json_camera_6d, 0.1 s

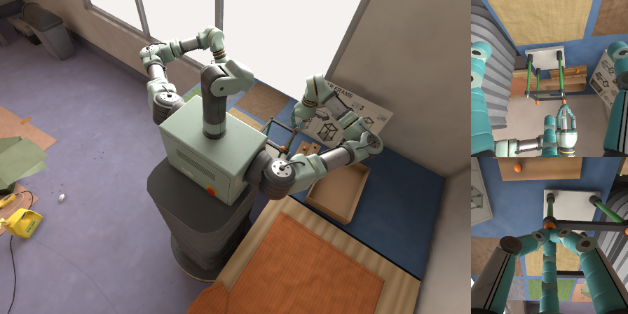R 284 -140 1100, -7 53 84, -88 36 -30, 0, tips 0 -7 147, 6 4 148, -7 4 147. L -19 -339 1184, 32 79 52, 31 -61 73, 142, tips 0 82 147, 71 -41 147, -71 -41 147. Base. Camera 1875, 7 -53 -85
{"right": {"position": [0.284, -0.140, 1.100], "rotation": [0.465, 0.767, -0.441, -0.882, 0.360, -0.303], "gripper": 0.000, "thumb": [0.000, -0.007, 0.147], "index": [0.006, 0.004, 0.148], "middle": [-0.007, 0.004, 0.147]}, "left": {"position": [-0.019, -0.339, 1.184], "rotation": [-0.895, 0.076, 0.439, 0.306, -0.612, 0.730], "gripper": 0.142, "thumb": [0.000, 0.082, 0.147], "index": [0.071, -0.041, 0.147], "middle": [-0.071, -0.041, 0.147]}, "base": [0.000, 0.000, 0.000]}

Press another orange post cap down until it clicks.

{"right": {"position": [0.285, -0.138, 1.105], "rotation": [0.465, 0.768, -0.441, -0.882, 0.360, -0.304], "gripper": 0.000, "thumb": [0.000, -0.002, 0.145], "index": [0.000, 0.000, 0.144], "middle": [-0.001, 0.000, 0.144]}, "left": {"position": [-0.019, -0.339, 1.184], "rotation": [-0.895, 0.076, 0.439, 0.306, -0.611, 0.730], "gripper": 0.142, "thumb": [0.000, 0.082, 0.147], "index": [0.071, -0.041, 0.147], "middle": [-0.071, -0.041, 0.147]}, "base": [0.000, 0.000, 0.000]}
